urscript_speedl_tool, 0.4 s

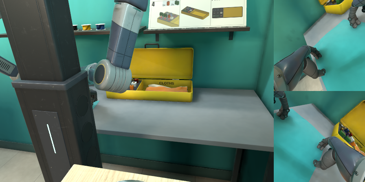R -283 464 901, -1 100 1, 15 -1 99, 45, tips 15 17 124, 24 77 125, 7 77 125, -10 41 66, -22 39 59. L -484 464 953, 1 100 -1, -37 0 -93, 45, tips 15 -17 124, 24 -77 125, 6 -77 125, -10 -41 66, -21 -39 60. Base. Camera 480, -2 39 92, 100 6 0

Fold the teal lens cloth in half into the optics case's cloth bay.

speedl(in_tool([0.000, -0.002, 0.006, 0.00, 0.00, 0.00]), a=5) # right
rq_move(134) # right
set_thumb([0.000, 0.000, 0.000]) # right
set_index([0.000, 0.000, 0.000]) # right
set_middle([0.000, 0.000, 0.000]) # right
set_ring([0.000, 0.000, 0.000]) # right
set_little([0.000, 0.000, 0.000]) # right
speedl(in_tool([-0.001, -0.001, 0.003, 0.00, 0.00, 0.00]), a=5) # left
rq_move(134) # left
set_thumb([0.000, 0.000, 0.000]) # left
set_index([0.000, 0.000, 0.000]) # left
set_middle([0.000, 0.000, 0.000]) # left
set_ring([0.000, 0.000, 0.000]) # left
set_little([0.000, 0.000, 0.000]) # left
set_base([0.000, 0.000, 0.000])
